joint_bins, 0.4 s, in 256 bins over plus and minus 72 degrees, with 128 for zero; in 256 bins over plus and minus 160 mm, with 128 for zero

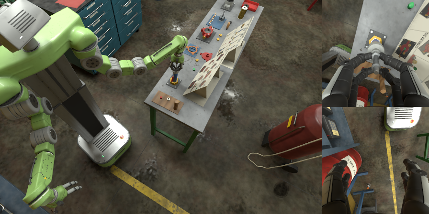R joints 27 -23 96 43 113 156 -4, 434 -377 215, 0 0 -100, 0 100 0, 126, tips 18 -74 147, 18 74 147, -18 74 147, -18 -74 147. L joints 62 32 30 57 75 -165 -137, 331 677 207, 0 0 -100, 87 50 0, 11, tips 19 14 146, 18 -13 146, -18 -5 143, -18 4 143. Torso joints 751. Base. Camera 794 -93 1261, -28 37 -88, 76 65 3

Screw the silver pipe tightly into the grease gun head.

128 128 128 128 128 128 128 255 128 128 128 128 128 128 128 128 128 128 128 128 128 126 131 127 128 128 113 0 128 128 128 128 128 128 128 128 128 128 128 128 128 128 128 128
